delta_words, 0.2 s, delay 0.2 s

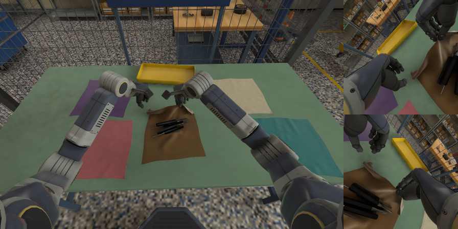R 34 528 472, 0 100 1, -33 -1 94, 0, tips 15 40 125, 21 50 126, 2 47 125, -13 47 122, -28 49 109. L -128 524 475, 1 100 2, -31 2 -95, 23, tips 15 -27 124, 21 -65 126, 4 -66 125, -13 -67 121, -28 -68 109. Base. Head 0 52. Camera 1453, 0 79 61, 100 0 0

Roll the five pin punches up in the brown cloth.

R right 0 open 1t504533484i498481491m502492495r500501500l500500500 L right 17 down 17 away 10 tipaway 1 cw 3 close 9t500494499i500506499m500505500r500506500l500505500 B500500500
